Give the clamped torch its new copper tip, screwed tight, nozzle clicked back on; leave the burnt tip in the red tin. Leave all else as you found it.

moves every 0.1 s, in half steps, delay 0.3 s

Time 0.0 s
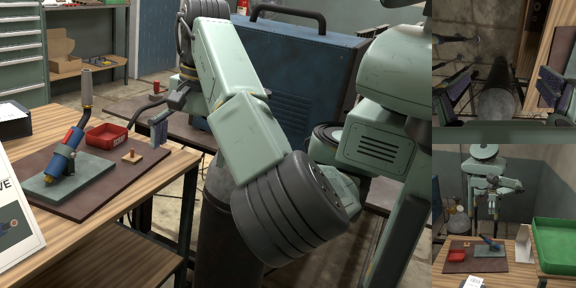C525 R493582414498600499409499541120e522554336

hold
R500494500
R500482500e500482500
R500464500e500464500
R500450500e500452500
R500446500e500450503
R500452500e501454501
R500460500e500460500
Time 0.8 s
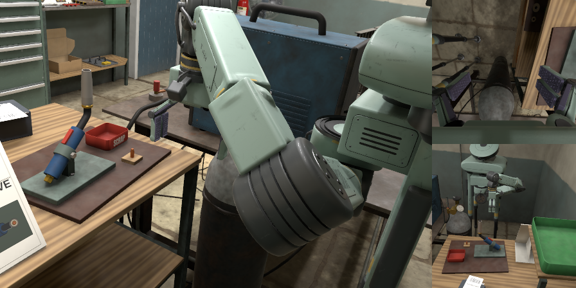C525 R493576414498600499409499541120e522550336

R500472500e500466497
hold
hold
hold
hold
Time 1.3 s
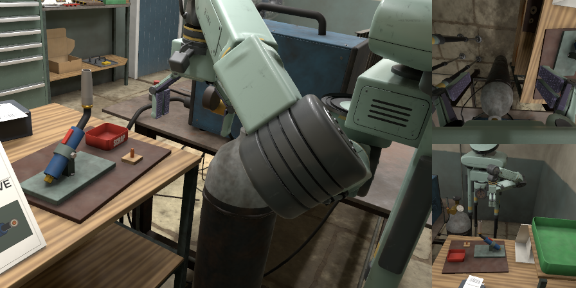C525 R493566414498600499409499541120e522539336

hold
R484492513500508503460e499480510
R466484528501518504460e493462521
R449476545500532508460
R438474554501546513460
R429472559501558518460
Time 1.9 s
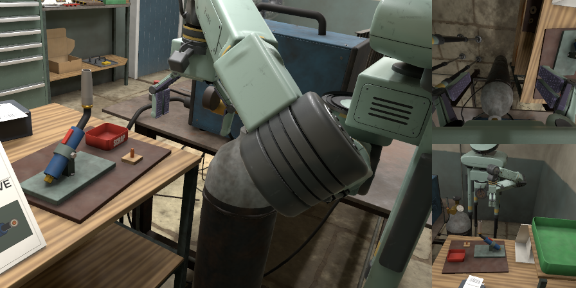C525 R491565416497600499411498545119e521535338

R425470561499568521460
R424468565497576525463
R422468567496580527500
R424470565492580528500
R421470565490580530500
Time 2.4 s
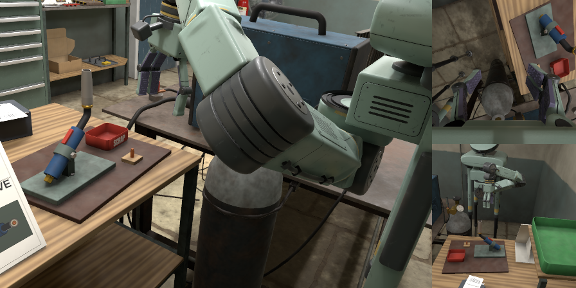C525 R474558430484599503443489581079e505534350

R424470565489572528500
R424470562489566528500
R432474557490554524500
R442478550492542520500
R455484540494528514500
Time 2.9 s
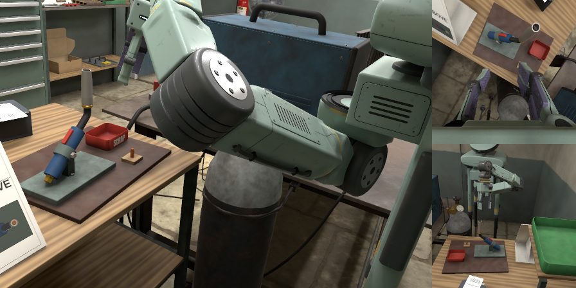C525 R456551445469594511503489599056e496536361

R466490528496518510500
R480494514
Re494506506
R500500500
hold
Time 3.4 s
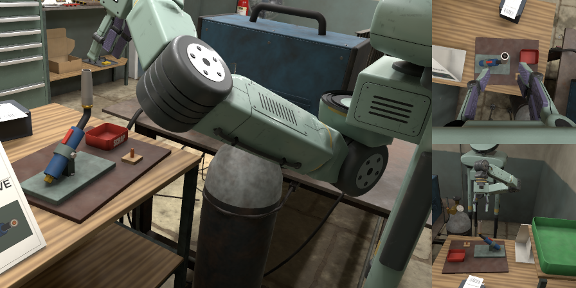C525 R443546457460590516536499593056e490535371

R500502500
R500510500
R497524500
R487542504
R477556509
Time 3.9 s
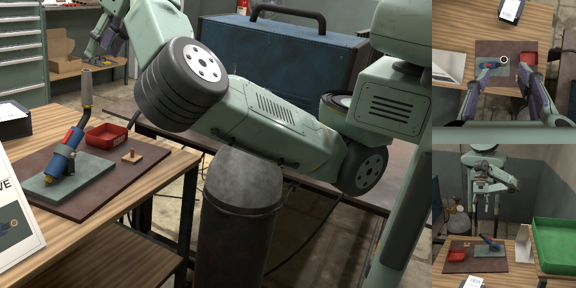C525 R442546457460590517537500593056e490535372

R470566513
R470570513499500501486
R472564511
R476554510
R482540507
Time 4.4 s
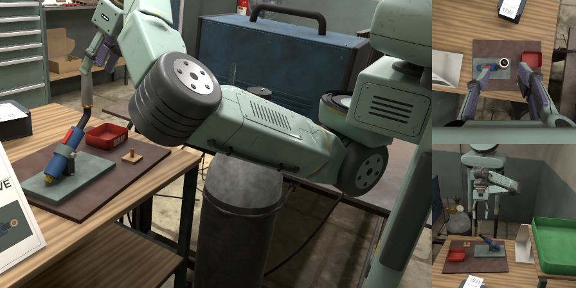C525 R438557459459590516537500593056e488541371

R487530504
R493516504
hold
hold
hold
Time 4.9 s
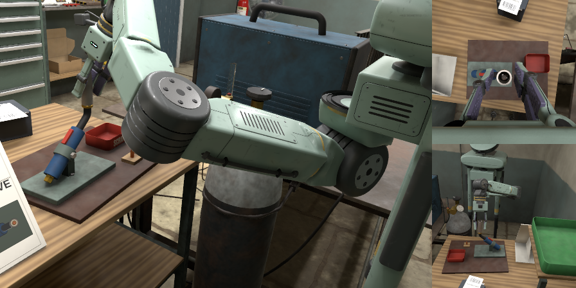C525 R432570461459590516537500593042e485547371

R500498500500500500460
R500500500500500500460
R500500500500500500460
R500500500500500500462
hold
R500500500
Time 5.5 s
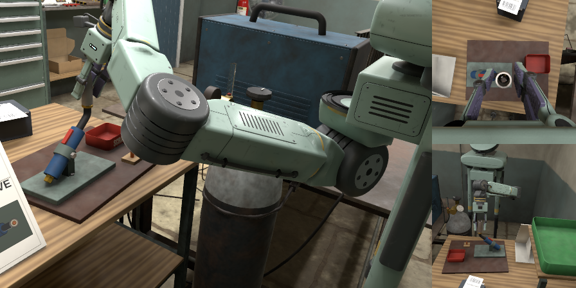C525 R432571461459590516537500593035e485547372

hold
hold
hold
hold
R500496500
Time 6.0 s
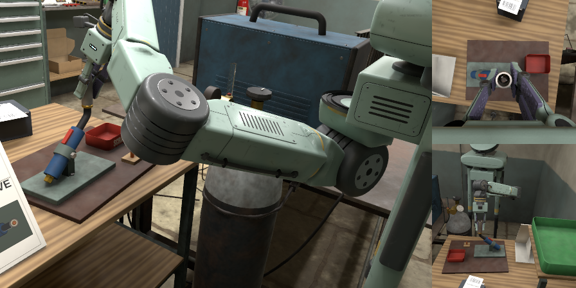C525 R432571461459590516537500593024e485547372

R500492500
R500486500
R500478500
R501468499
R501464499501500501500
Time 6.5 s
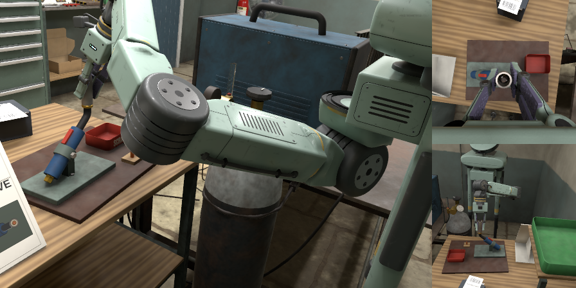C525 R432571461459590516537500593024e485547372

R501470499
R500480500
R500484500
hold
hold
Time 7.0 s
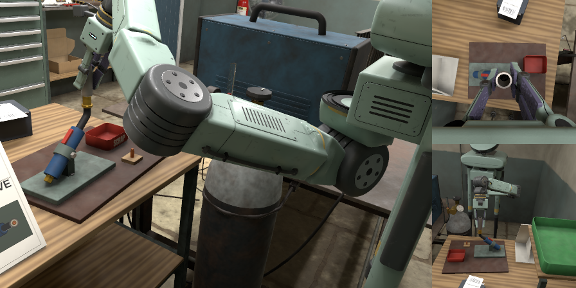C525 R432564461459590516537500593023e486544373

hold
hold
hold
R500478500
R500458500
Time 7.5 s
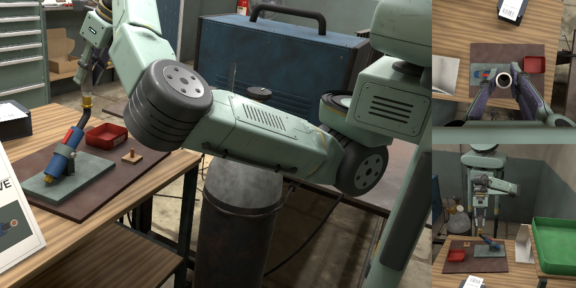C525 R432563461459590516537500593023e486543373

R501446501
R500450500
R501458499
R506466497e501490507
R516482496
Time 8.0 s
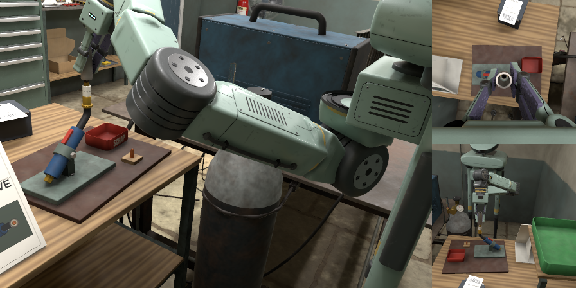C525 R432555461459590516537500593023e486540375

R527502490
R541528484
R549550482
R549572482
R549588482
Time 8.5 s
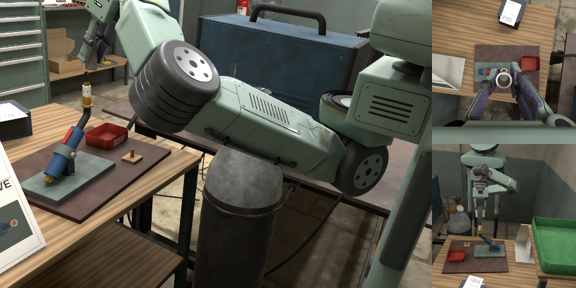C525 R437552459459590516537500593023e488538373

R544598484
R535600487
R527600490
R523596491
R516590493500502500500e503554477
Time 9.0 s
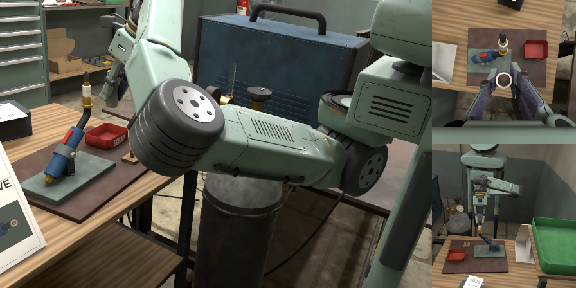C525 R448571455459590516537500593023e490547363

R511584497
R506574497
R504566499
R504558499
R503552500
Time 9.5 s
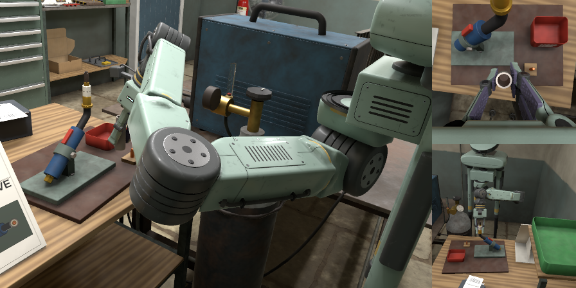C525 R453595454459590517538500593023e491560357

R500544500
R500536500
R501526499
R501518499
hold
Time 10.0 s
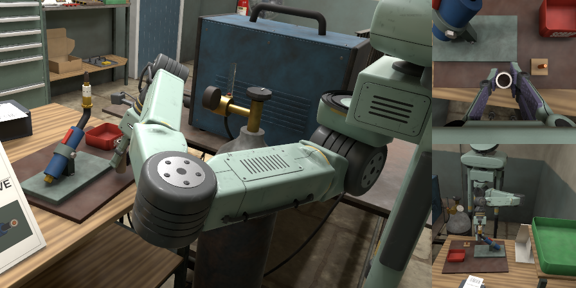C525 R453610454459590517538500593023e491568355

R500502500
hold
hold
R499500499500500500520
hold
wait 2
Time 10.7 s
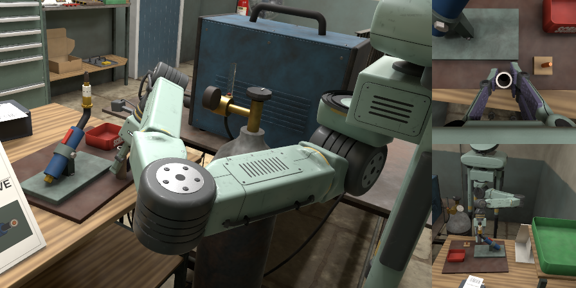C525 R453612454459590517538500593023e491569355

hold
hold
R501488501
R504466499
R508438497
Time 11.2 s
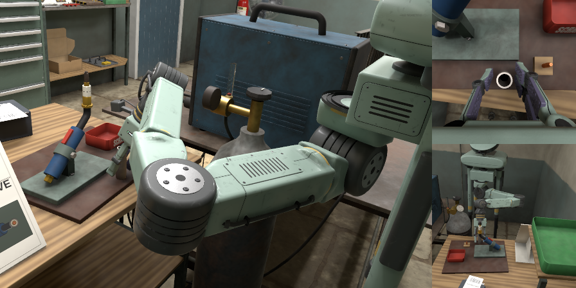C525 R453612453459590517538500593044e491569355

R510414496
R511402497494512497482
R510394496482532496500
R507394496472554494500e493442527
R501392499466572492500e490438538
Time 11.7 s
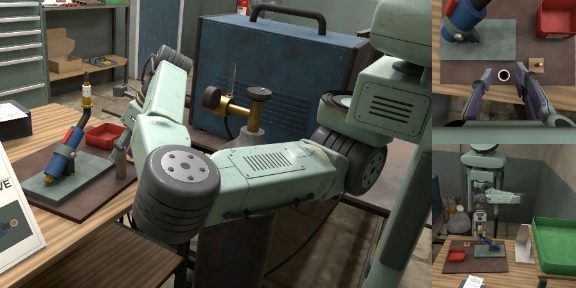C525 R455601453459590517538500593044e492564355

R492400503465582487500e497420542
R480404506465588487500e494422554
R469412509469590486500
R456420513473592484500
R443432517477590483500e483454585
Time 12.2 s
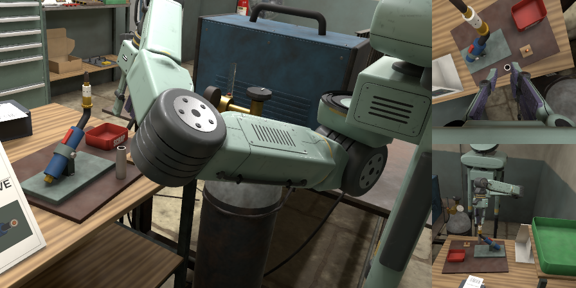C525 R456573452473595512578515561026e491546362

R434448521482582484500e487458589
R431466521487568487500
R432484520492554492500
R445502516494538494500e490494561
R462512510497524497500
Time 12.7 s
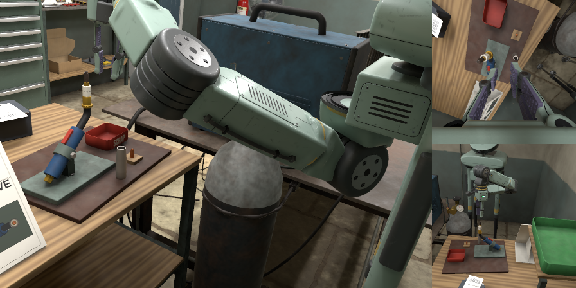C525 R444554456493600504599507485026e486534382

R479516504497512500500
R490512501
hold
hold
hold
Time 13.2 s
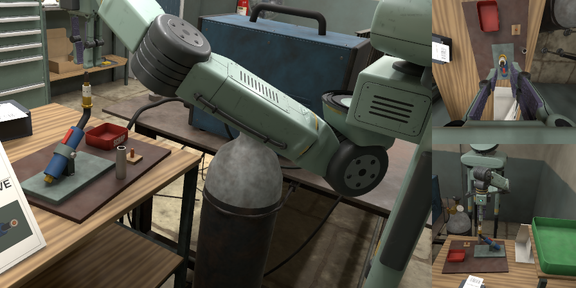C525 R432553459501600501589500455026e483533397

R499520501500500500490
R499540501
R499544501
R499532501
R500516500
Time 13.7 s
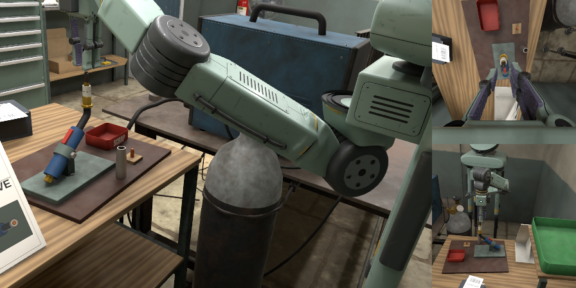C525 R432555460500600500589500454025e483533397

hold
hold
hold
R499500501500498500484
R499500501500494500500
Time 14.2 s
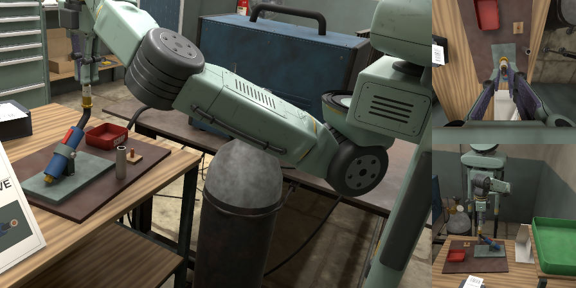C525 R432562460500600500589500454016e482537394

R500500500500492500500
R501500499500490500500
R500500500500488500500
R500500500500480500500
R500500500500468500500
R503498500500454500500
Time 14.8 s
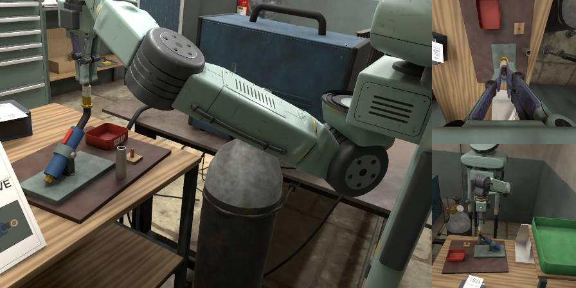C525 R432562460500600500591500459009e482537394

R504498501501428501500
R506498500501402501500
R506498500500390500500
R506498503500388500500
R504498504500388500500
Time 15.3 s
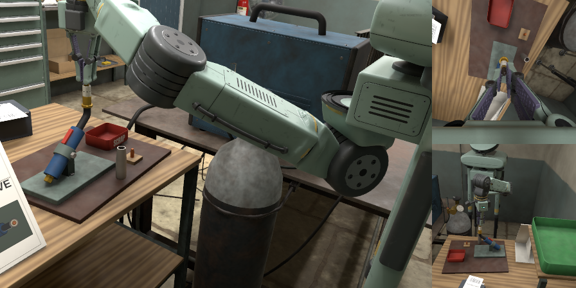C525 R432562460500600500600500502008e483535393

R504498504500388500500
R503498506500388500500
R503498506500386500500
R501498507500386500500
R501498507500388500500
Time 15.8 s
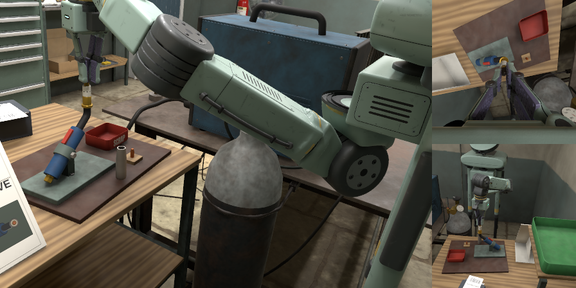C525 R434562460500600500553500585008e485530392

R499498507500386500500e504490510
R499498507500388500500e499500510
R497498506500390500500
R497498506501390501500e497502506
R496498504500390500500
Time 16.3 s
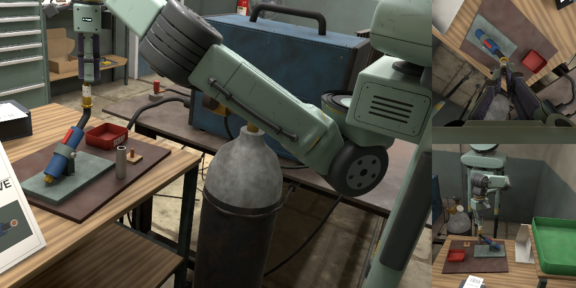C525 R434562462500600500465500594008e487527394

R494498503500390500500
R494498503500388500500
R493498501500392500500e506488506
R496498501500430500500
hold
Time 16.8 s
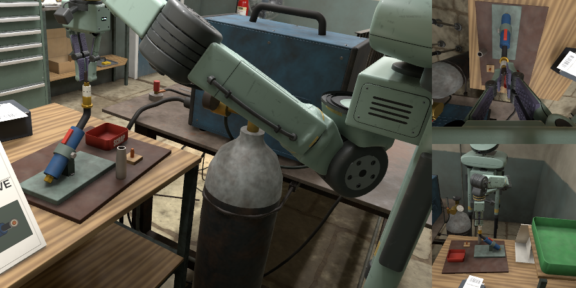C525 R433562463500600500403500523008e487526396

hold
R500498503500500500500
hold
hold
R500500500500500500500
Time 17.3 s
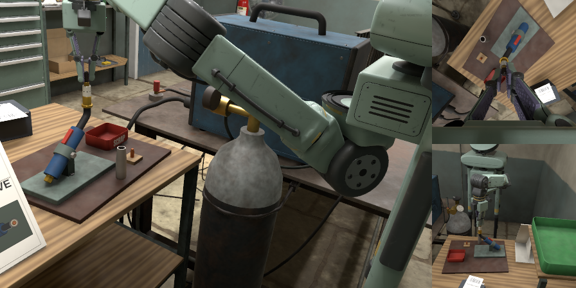C525 R432562463500600500404500473008e488524396

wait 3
R500500503500508500510
R500498503500520500506
R503500503500556500500
R504500499500592500500
R506500497500610500500
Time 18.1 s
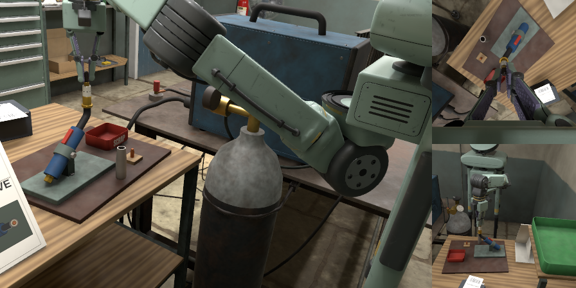C525 R432562463500600500404500473009e488524396

R506500497500614500500
R506500497500616500500
R504500496500616500500
R504500493500616500500
R501500493500614500500
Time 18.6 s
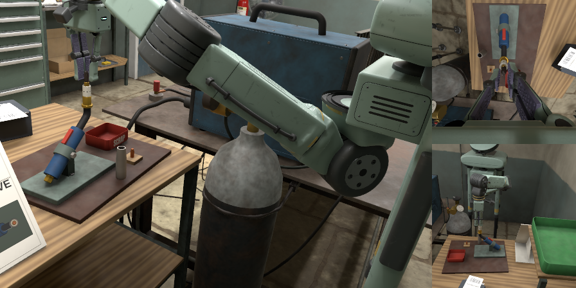C525 R433561463500600500412500547014e486527395

R501500493500614500500
R500500494500616500500
R500502494500616500500
R497500494500616500500
R497500494500616500500
